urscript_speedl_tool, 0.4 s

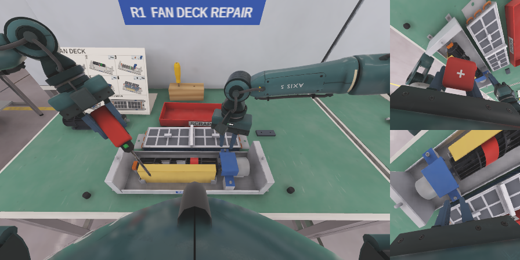R 109 399 307, 1 100 -8, -95 3 31, 22. L -213 276 263, 36 92 -16, 76 -19 62, 42. Base. Head 0 47. Camera 493, 0 73 68, 100 0 0

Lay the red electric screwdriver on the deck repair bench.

speedl(in_tool([0.000, 0.000, 0.000, 0.00, 0.00, 0.00]), a=5) # right
rq_move(203) # right
speedl(in_tool([0.100, -0.151, -0.028, -0.52, -0.32, -0.96]), a=5) # left
rq_move(180) # left
set_base([0.000, 0.000, 0.000])
set_head([0.00, 0.00])
